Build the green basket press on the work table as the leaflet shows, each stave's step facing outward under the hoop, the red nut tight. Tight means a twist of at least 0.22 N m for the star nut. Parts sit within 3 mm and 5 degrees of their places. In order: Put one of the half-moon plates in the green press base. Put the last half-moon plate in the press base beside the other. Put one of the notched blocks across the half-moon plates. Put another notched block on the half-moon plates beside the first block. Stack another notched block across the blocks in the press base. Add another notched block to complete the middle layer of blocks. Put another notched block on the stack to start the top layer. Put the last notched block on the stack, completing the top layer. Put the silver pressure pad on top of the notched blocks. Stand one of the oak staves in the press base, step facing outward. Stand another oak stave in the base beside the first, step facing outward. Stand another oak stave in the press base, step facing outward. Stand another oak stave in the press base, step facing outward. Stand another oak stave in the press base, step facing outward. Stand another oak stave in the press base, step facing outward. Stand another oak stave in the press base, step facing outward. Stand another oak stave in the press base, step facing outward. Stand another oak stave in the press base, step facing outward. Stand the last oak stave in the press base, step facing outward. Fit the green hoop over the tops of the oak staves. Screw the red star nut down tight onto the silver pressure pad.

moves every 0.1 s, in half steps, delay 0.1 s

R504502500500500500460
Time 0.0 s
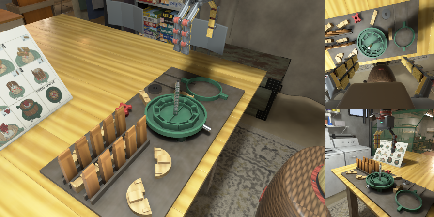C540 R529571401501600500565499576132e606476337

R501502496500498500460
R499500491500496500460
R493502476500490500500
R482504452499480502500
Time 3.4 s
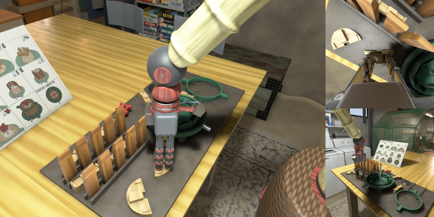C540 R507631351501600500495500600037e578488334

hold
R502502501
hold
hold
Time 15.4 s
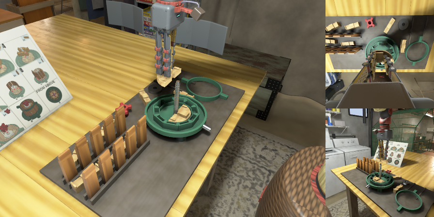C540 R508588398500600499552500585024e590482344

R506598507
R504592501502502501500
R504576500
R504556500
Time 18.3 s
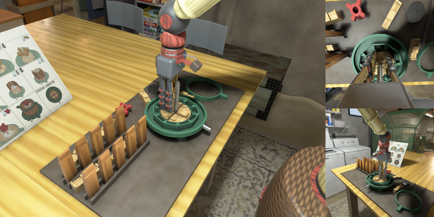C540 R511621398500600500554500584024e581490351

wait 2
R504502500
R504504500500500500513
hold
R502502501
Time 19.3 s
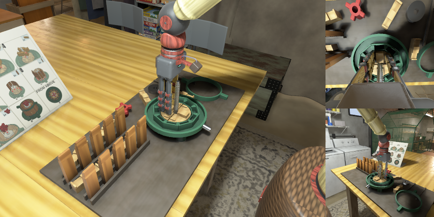C540 R511622398500600500554500584037e580490351

hold
R504490500500500500540
R504478500500500500540
R500468504500504500540
R499468513500512500540
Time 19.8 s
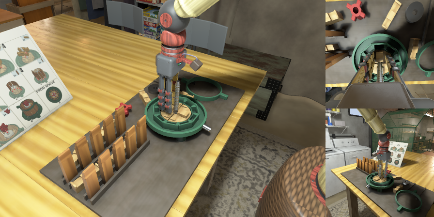C540 R511620398500600500554500584037e581489351

R494480530500532500540
R491494550500552500540
R496502565498572499540
R505502573499586502540
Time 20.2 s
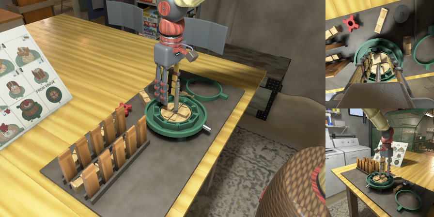C540 R510615404501600500572499570054e581489353

R519500570501594503533
R533498563502594501500
R548500553500592500500
R554500547500590500500
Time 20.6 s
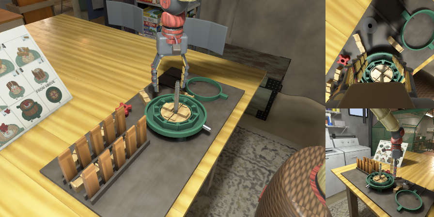C540 R513615419500600499600500508089e580492360

R556502537500578500500
R552504527502560501500
R537520515503538499500
R524538505501520498500
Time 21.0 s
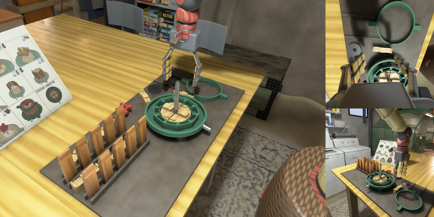C540 R524615428500600499588500452095e585491363

R508552501501508498500
R502552501
R501536498
R503518497
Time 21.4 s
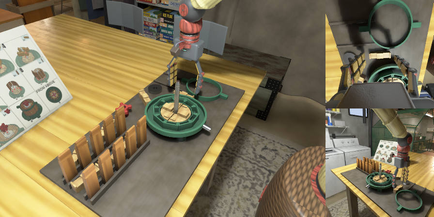C540 R526625429501600500582499443095e583494366

R503508497
hold
hold
hold
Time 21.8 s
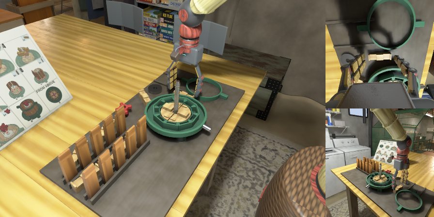C540 R527627429501600500583500444095e582495367

hold
R503504499
R504510500
R504520500
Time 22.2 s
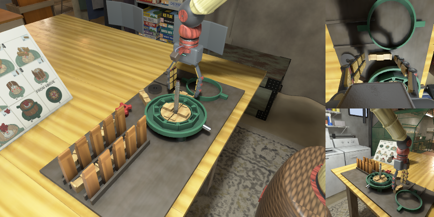C540 R527627429501600500583500444095e582495367

R503526499499500502478
R501520498
R503512499500500500500
hold
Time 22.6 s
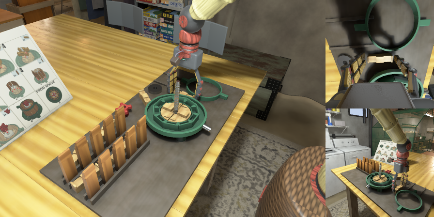C540 R527632429500600500583500444094e581497369

hold
hold
hold
hold
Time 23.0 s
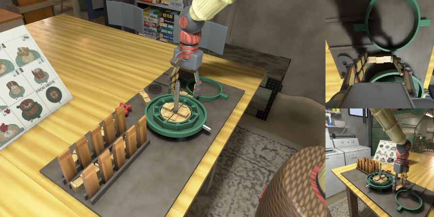C540 R527632429500600500583500444081e581497369

hold
R501494498500500500490
R501482498
R501456496
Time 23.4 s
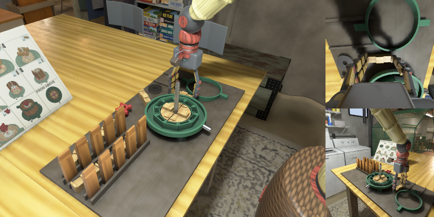C540 R527631429500600500583499444080e581497369

R501434492
R497424471
R491430447
R486454421500498500500
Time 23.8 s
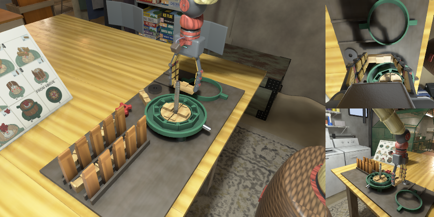C540 R526617424500600500583500444080e585491362

R481480406
R482496409498498499500
R485500425
R491504451497498501500
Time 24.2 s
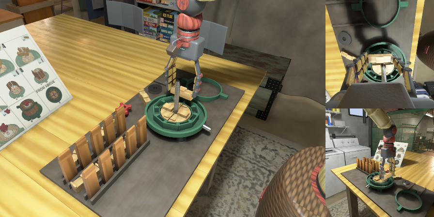C540 R523612408500600501583500445080e589486351

R497504475
R502504490
hold
R502508501
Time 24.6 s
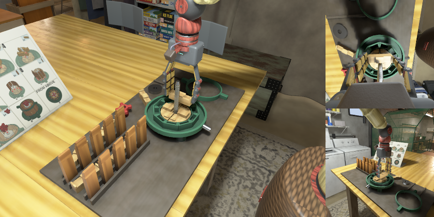C540 R521613401500600500584500445080e590485348

R504512501
R504510500
hold
hold
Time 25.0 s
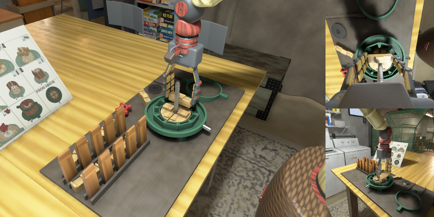C540 R521614401500600500584500445080e589486348

hold
hold
R501502498
R500506496
R501512496
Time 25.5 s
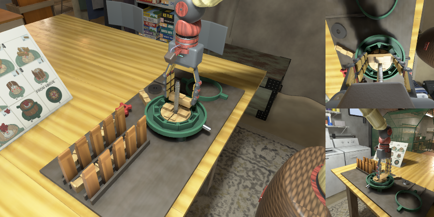C540 R521614400500600500584500445080e589486348

R503516499
R501518498
R501516498500500500500
R503510499
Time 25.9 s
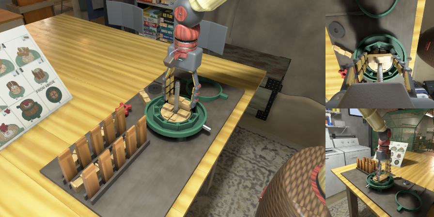C540 R520617400500600500584500445080e587487349

R503506499
hold
hold
hold
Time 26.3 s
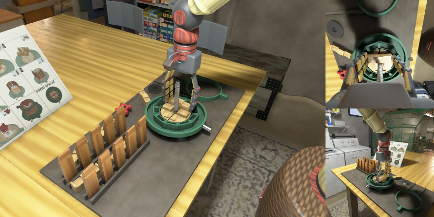C540 R520619400500600500584500445080e587487350

R504504501
R504506501500500500513
hold
hold
hold
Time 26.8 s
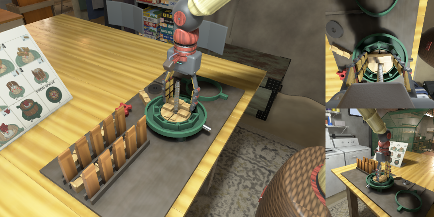C540 R520620400501600500584499445080e586487350

hold
hold
hold
hold
